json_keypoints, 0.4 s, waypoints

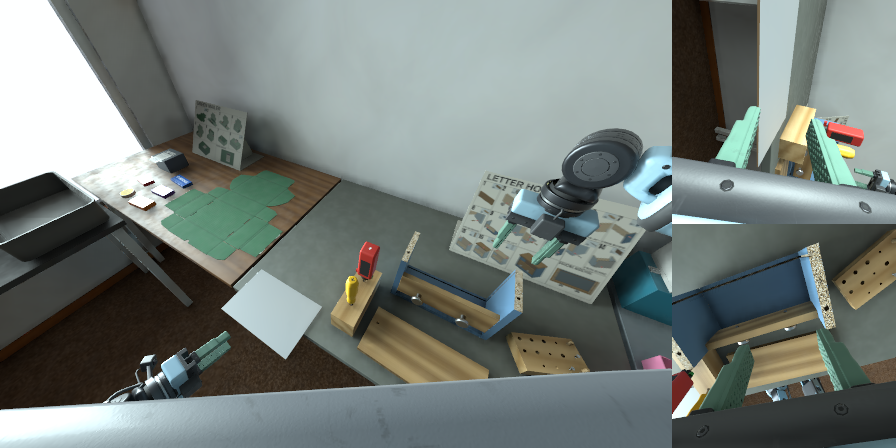R 398 -399 1057, 0 0 -100, -63 -78 -1, 62. L 328 268 813, 72 -63 -28, 14 -26 96, 46. Base. Head -3 45. Camera 122 -4 1425, 71 -4 -70, -5 -100 0
{"right": {"points": [397.8, -399.7, 1177.4, 424.0, -367.5, 1057.6, 372.3, -430.9, 1057.2]}, "left": {"points": [241.4, 343.9, 846.6, 332.4, 259.2, 844.7, 323.5, 276.4, 782.0]}, "base": [0.0, 0.0, 0.000], "head": [-0.052, 0.778]}

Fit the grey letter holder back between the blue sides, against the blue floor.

{"right": {"points": [398.2, -399.5, 1177.3, 424.1, -367.1, 1057.5, 373.0, -431.0, 1057.1]}, "left": {"points": [241.1, 317.5, 814.2, 338.7, 247.4, 846.2, 338.1, 247.3, 780.6]}}
